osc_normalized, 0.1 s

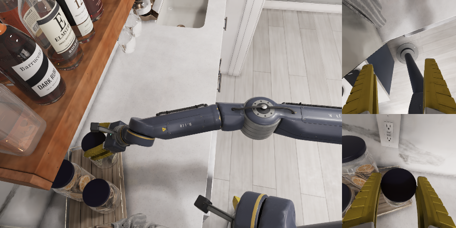R 912 203 181, 76 36 -54, 42 -91 0, 83. L 391 216 296, 0 0 -100, 15 -99 0, 110. Camera 482 297 894, 31 -40 -86, -84 -54 -5

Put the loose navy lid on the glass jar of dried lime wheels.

[-0.001, 0.001, -0.029, 0.000, 0.000, 0.000, -0.40, 0.000, 0.000, 0.000, 0.000, 0.000, 0.000, -1.00]
